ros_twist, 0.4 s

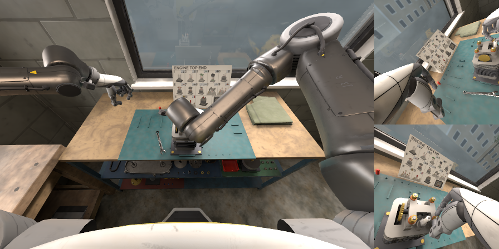R 494 -28 210, 3 -1 -100, 86 -51 3, 1, tips 18 38 122, 19 63 123, 7 47 70, -10 45 62. L 581 288 296, 0 0 -100, -81 58 0, 13, tips 16 -30 123, 18 -72 124, 7 -47 80, -11 -44 71. Base. Head 0 50. Camera 133 3 669, 64 0 -77, 0 -100 0

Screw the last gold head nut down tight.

right_twist: {linear: {x: 0.003, y: -0.001, z: 0.001}, angular: {x: 0.01, y: 0.00, z: 1.65}}
right_gripper: {position: 0.003}
right_thumb: {thumb_x: 0.000, thumb_y: -0.013, thumb_z: 0.003}
right_index: {index_x: -0.001, index_y: 0.012, index_z: 0.004}
right_middle: {middle_x: 0.000, middle_y: 0.000, middle_z: 0.003}
right_ring: {ring_x: 0.000, ring_y: -0.001, ring_z: 0.002}
left_twist: {linear: {x: 0.000, y: -0.001, z: 0.001}, angular: {x: 0.00, y: 0.00, z: 0.00}}
left_gripper: {position: 0.013}
left_thumb: {thumb_x: 0.000, thumb_y: 0.000, thumb_z: 0.000}
left_index: {index_x: 0.000, index_y: 0.000, index_z: 0.000}
left_middle: {middle_x: 0.000, middle_y: 0.000, middle_z: 0.000}
left_ring: {ring_x: 0.000, ring_y: 0.000, ring_z: 0.000}
cmd_vel: {linear: {x: 0.000, y: 0.000}, angular: {z: 0.000}}
head: {pan: 0.00, tilt: 0.00}
